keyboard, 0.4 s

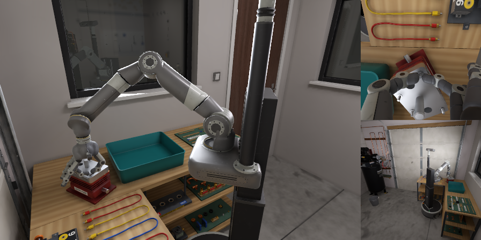R -440 598 845, 0 100 0, -86 0 -51, 5, tips 0 -16 158, 30 114 165, 0 13 160, -30 114 166. Base. Camera 753, 0 35 94, 100 0 0

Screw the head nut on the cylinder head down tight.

> e18 x1 thumb 0 -6 3 index 0 4 -2 middle 0 11 6 ring 0 3 -2
